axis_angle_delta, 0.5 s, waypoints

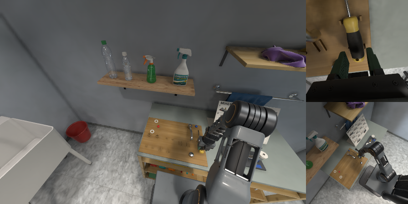R 419 -100 57, 0 0 -100, 0 -100 0, 41. Base. Camera 22 184 808, 72 16 -68, 21 -98 0

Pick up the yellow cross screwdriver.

position: -0.1 0.0 -2.2
